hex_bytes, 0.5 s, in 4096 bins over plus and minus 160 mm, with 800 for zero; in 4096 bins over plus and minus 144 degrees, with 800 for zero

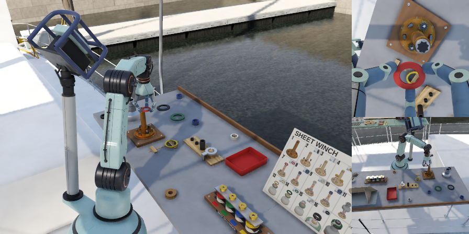R -195 741 1442, -4 100 0, 88 3 47, 46, tips 0 -33 147, 25 15 146, -27 16 146. Base. Camera 941, -2 49 87, 100 5 0

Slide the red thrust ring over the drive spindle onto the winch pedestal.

A5F7DA83D7F37FC7EDC6780080080080080080080681380E800800800
